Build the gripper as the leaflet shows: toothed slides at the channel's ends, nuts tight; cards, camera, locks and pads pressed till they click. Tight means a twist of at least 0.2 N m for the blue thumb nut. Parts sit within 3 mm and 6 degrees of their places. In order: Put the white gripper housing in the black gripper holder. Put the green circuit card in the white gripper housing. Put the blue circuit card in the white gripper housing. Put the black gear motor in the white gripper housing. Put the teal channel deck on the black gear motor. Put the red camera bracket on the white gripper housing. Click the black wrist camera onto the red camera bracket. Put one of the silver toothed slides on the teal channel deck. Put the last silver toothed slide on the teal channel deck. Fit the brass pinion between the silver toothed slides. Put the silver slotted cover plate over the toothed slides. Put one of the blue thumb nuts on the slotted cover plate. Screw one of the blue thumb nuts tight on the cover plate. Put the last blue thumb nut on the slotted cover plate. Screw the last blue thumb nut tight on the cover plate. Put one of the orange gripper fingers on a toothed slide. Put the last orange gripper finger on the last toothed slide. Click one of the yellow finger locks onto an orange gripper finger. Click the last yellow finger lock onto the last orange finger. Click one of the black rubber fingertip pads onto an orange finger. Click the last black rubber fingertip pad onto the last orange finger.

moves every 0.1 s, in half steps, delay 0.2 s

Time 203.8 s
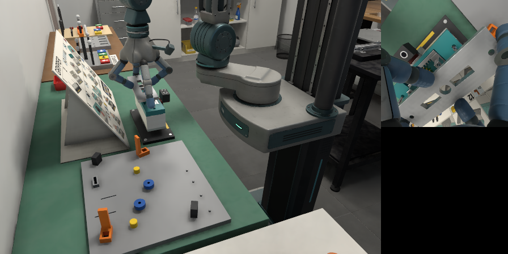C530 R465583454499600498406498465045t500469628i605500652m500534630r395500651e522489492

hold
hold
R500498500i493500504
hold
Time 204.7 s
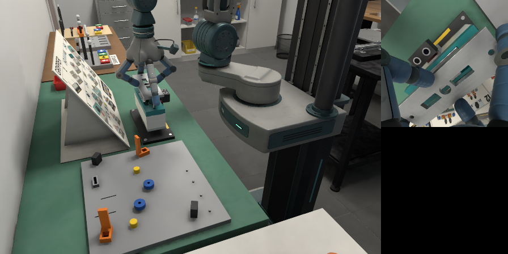C530 R466585460499600499406499466045t500469628i605500652m500534630r395500651e523489493

R500508500
R500508500i493500504
R500508500
R500508500501500502500
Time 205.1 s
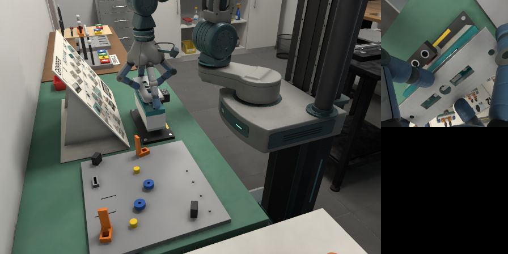C530 R466587460499600499406499466045t500469628i605500652m500534630r395500651e522489493

R500508500
R502508499i494500503
R500508500
R500506500
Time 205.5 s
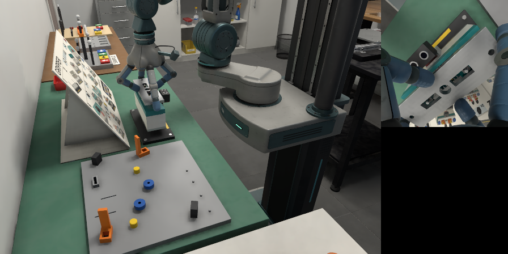C530 R466589460498600499406498466045t500469628i605500652m500534630r395500651e521489492

R500504500
Ri493500504m500478479
hold
hold
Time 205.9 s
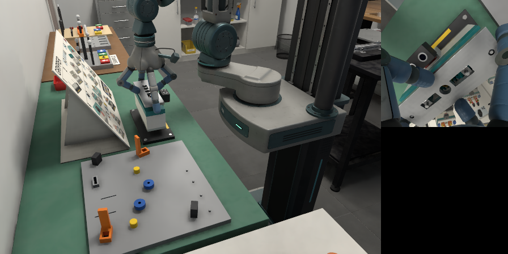C530 R466591460498600499406498466045t500469628i605500652m500534630r395500651e521489492

R500504500
R500508500t500513491i494500503
R500512500
R500510500
R500506500
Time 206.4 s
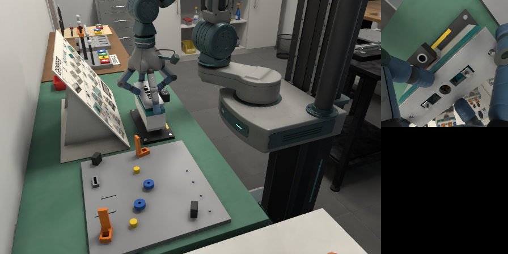C530 R466592460498600499406498466045t500469628i605500652m500534630r395500651e520489491

hold
Ri493500504
hold
hold
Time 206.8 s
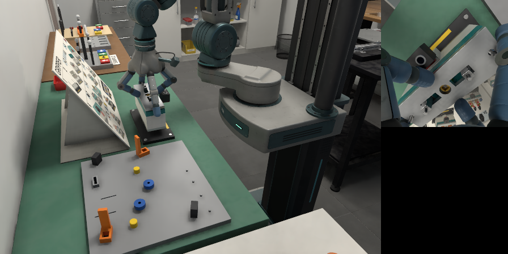C530 R466594460498600499406498466045t500469628i605500652m500534630r395500651e519489491

R502500499t500507496i497500502m500487491r503500502
Rt500500499i499500500m500501500r501500500
Rt500498500i499500500m500502506r501500500
Rt500497500i499500500m500503507r501500500
Rm500500501
hold
R501498502m500499496
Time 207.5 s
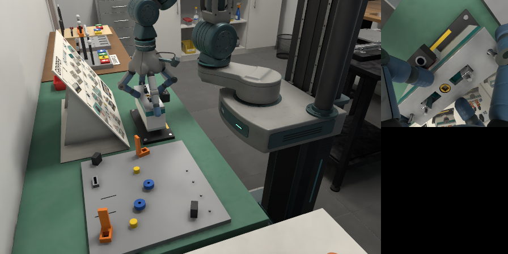C530 R466593460498600499406498466050t500467628i605500652m500536635r395500651e520489491

R500490500
R500474500m500500499
R500454500t500498504i507500496r494500497
R498446501i513500492m500501501r491500495
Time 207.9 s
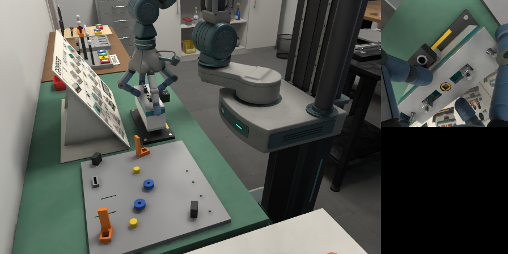C530 R466591460498600499406498466049t500466628i605500652m500534631r395500651e521489492

R500450500i515500490r486500491
R500464500i512500491r490500493
Ri507500494r491500493
Ri504500496r494500495
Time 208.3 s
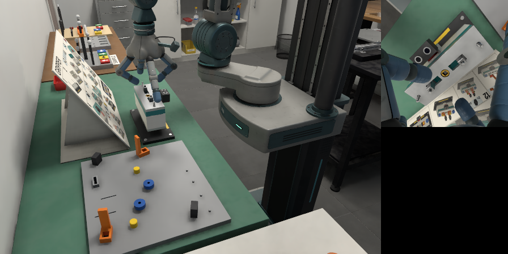C530 R466581460498600499406498466051t500464632i619500642m500535632r383500644e526489494

hold
Rr497500498
Ri501500499
Rt500494509i497500503m500507509r503500503
Rt500477521i487500510m500525522r514500510
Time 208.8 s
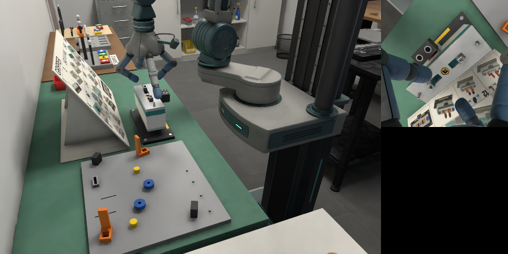C530 R466581460498600499406498466051t500464632i623500639m500535632r376500638e525489494

Rt500459524i477500516m500545525r524500516
Rt500455515i475500515m500545517r525500515
Rt500466504i482500510m500535505r518500510
Rm500518499
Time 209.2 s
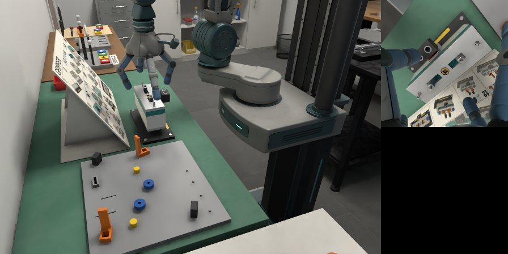C530 R466581460498600499406498466133t500423659i604500653m500575659r397500653e525489494

hold
Rt500499499i498500500
R501498496t500506500i493500500m500495500r507500500
R500492475500492500500t500512500i488500500m500489500r512500500
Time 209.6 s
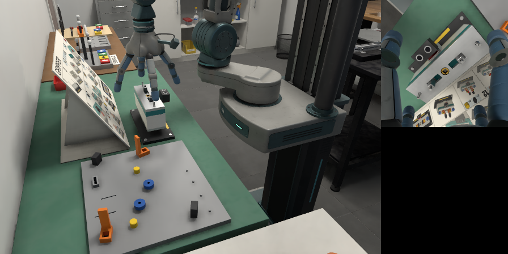C530 R466581460498600499406498466160t500406658i594500658m500593658r406500658e525489494

R501486447500482500500t500511500i489500500m500489500r511500500
R503488412499464498500t500510499i489500499m500490499r511500499
R506494384499450498500t500510499i490500499m500490499r511500499
R508498370500438500500t500511500i489500500m500490500r511500500
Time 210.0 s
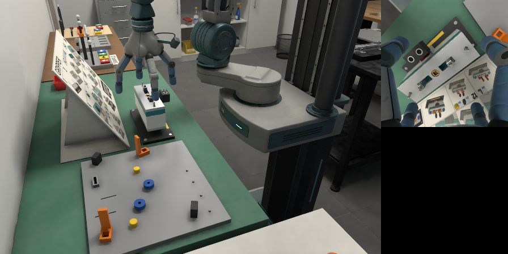C530 R466578450499600499412498453142t500420658i581500658m500581658r419500658e522489491

R507500368500430500500t500512500i488500500m500489500r512500500
R508502372500426500500t500512500i488500500m500488500r512500500
R506508373500424500500t500512500i488500500m500489500r512500500
R506516373500424500500t500512500i488500500m500489500r512500500
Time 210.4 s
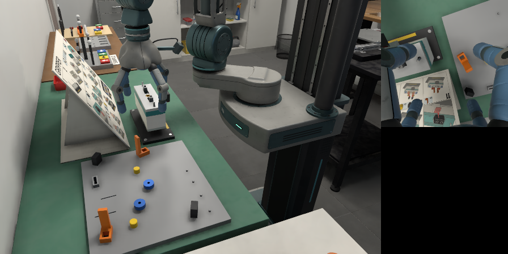C530 R468578422500600499444499417114t500435657i567500658m500568658r433500658e511489476

R506528373500426500500t500512500i488500500m500488500r512500500
R506542377500428500500t500512500i488500500m500488500r512500500
R506554384498432501500t500512500i488500500m500488500r512500500e465532400
R506566390498440501500t500512500i488500500m500488500r512500500
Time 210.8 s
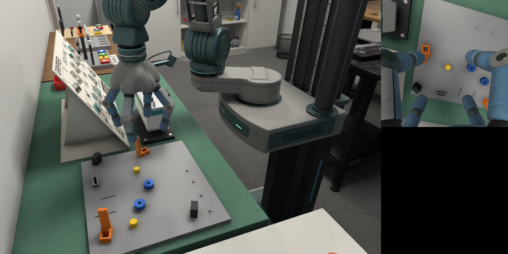C530 R469584396501600501496501400085t500450658i553500658m500554658r447500658e502492454

R506574401498450501500t500512500i488500500m500488500r512500500
R503570410498470501500t500512500i487500500m500487500r513500500
R503560425t500511500i488500500m500487500r513500500
R501544449t500505500i489500500m500488500r507500500
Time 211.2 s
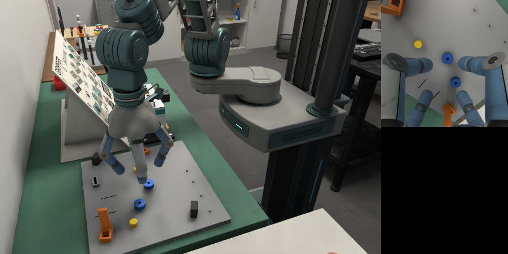C530 R470598374501600501532501405055t500466658i538500658m500540658r462500658e496501432

R501530466t500503500i494500500m500494500r506500500
R499514484t500502499i497500499m500497499r503500499
Rt500507497i492500496m500492496r510500496
R498500501498500501500t500501500i499500500m500498500r502500500
